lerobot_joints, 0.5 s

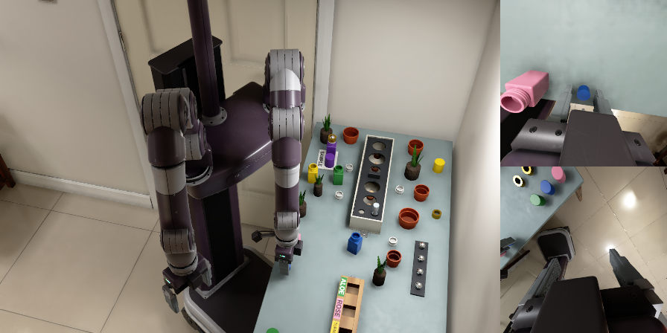R joints 42 21 22 116 0 22 -42, 300 -405 1053, 0 0 -100, 0 -100 0, 94. L joints -46 46 60 61 2 12 74, 307 -66 827, 0 -1 -100, 50 -87 1, 42. Torso joints 851. Base. Camera 954 -762 2210, -53 47 -71, 70 71 -5
{"right_j1.pos": 42.0, "right_j2.pos": 20.6, "right_j3.pos": 22.1, "right_j4.pos": 115.7, "right_j5.pos": -0.1, "right_j6.pos": 21.6, "right_j7.pos": -41.9, "right_grip.pos": 100, "left_j1.pos": -45.7, "left_j2.pos": 46.3, "left_j3.pos": 59.5, "left_j4.pos": 61.5, "left_j5.pos": 1.6, "left_j6.pos": 12.4, "left_j7.pos": 73.8, "left_grip.pos": 45, "t1.pos": 851.4, "forward.pos": 0.0, "left.pos": 0.0, "turn_left.pos": 0.0}

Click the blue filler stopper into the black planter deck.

{"right_j1.pos": 42.0, "right_j2.pos": 20.6, "right_j3.pos": 22.1, "right_j4.pos": 115.6, "right_j5.pos": -0.1, "right_j6.pos": 21.6, "right_j7.pos": -41.9, "right_grip.pos": 100, "left_j1.pos": -45.6, "left_j2.pos": 47.0, "left_j3.pos": 59.4, "left_j4.pos": 61.0, "left_j5.pos": 1.6, "left_j6.pos": 12.2, "left_j7.pos": 73.8, "left_grip.pos": 2, "t1.pos": 851.4, "forward.pos": -0.1, "left.pos": 0.0, "turn_left.pos": 0.0}
